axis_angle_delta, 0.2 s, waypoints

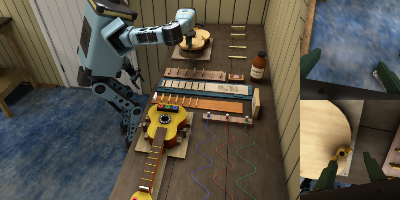R 470 -289 997, 0 0 -100, -24 -97 0, 51. L 259 272 361, 38 -36 -85, -70 -72 -1, 110. Base. Camera -224 -1560 1825, 22 72 -66, 92 -37 -10

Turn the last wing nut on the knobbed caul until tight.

right position: 2.7 -0.4 0.0; rotation: 0.57 -0.82 0.03 0.2; gripper: 5.1
left position: 0.0 0.0 0.0
base: 0.0 0.0 0.0
